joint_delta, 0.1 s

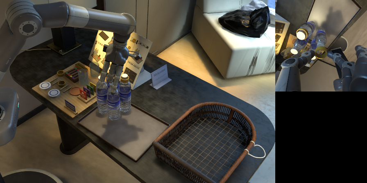R joints 2 32 22 84 -31 90 104, 595 158 1051, -19 7 -98, -36 -93 1, 38, tips 0 -32 176, 30 111 167, 0 29 178, -30 111 168. Torso joints 749. Base. Camera 486 -960 1934, 15 74 -66, 98 -18 2

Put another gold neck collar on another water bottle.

R496510498511508473513485t500503499i500500500m500496499r500500500 B500500500
